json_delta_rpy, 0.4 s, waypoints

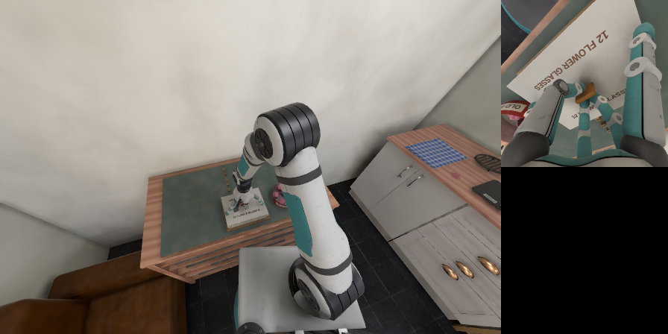R 440 204 86, 0 0 -100, 97 26 0, 6, tips 0 -11 146, 100 -33 140, 6 9 148, -6 9 147, -89 -29 145. Base. Camera 18 186 899, 64 -2 -77, -3 -100 0

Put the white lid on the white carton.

{"arm": {"position": {"x": -0.7, "y": 0.3, "z": 5.4}, "rotation": {"roll": 0.0, "pitch": 0.1, "yaw": 0.0}, "grip": 0.07, "thumb": {"thumb_x": 0.0, "thumb_y": -4.0, "thumb_z": -0.7}, "index": {"index_x": 0.2, "index_y": 0.1, "index_z": -0.1}, "middle": {"middle_x": 2.6, "middle_y": 2.8, "middle_z": -0.6}, "ring": {"ring_x": -2.6, "ring_y": 2.9, "ring_z": -0.7}, "little": {"little_x": 0.4, "little_y": 0.0, "little_z": 0.2}}, "base": {"forward": 0.1, "left": -0.2, "turn_left": 0.0}}
